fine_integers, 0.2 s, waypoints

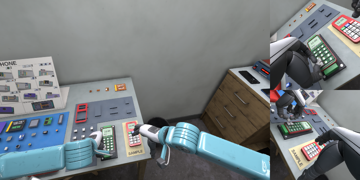R 348 51 908, -11 14 -98, 57 82 5, 96, tips 15 -12 123, 21 106 124, 4 106 125. L 293 215 871, -6 -14 -99, -88 -46 12, 0, tips 17 -34 107, 19 -55 108, 7 -43 65. Base. Camera 119 22 1455, 68 19 -71, 27 -96 0
34826,5079,90799,-8950,-28522,-1565,9600,1502,-1202,12307,2122,10564,12425,404,10633,12533,29264,21546,87129,25652,-15342,294,23,1736,-3415,10689,1857,-5542,10833,684,-4335,6527,0,0,0

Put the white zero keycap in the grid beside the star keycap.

34917,5106,90706,-8947,-28519,-1571,9600,1500,-1198,12309,2123,10560,12426,403,10630,12534,30467,20222,85929,25119,-14713,495,0,1791,-4112,10360,1963,-4960,10486,685,-4436,6345,-1,-16,0
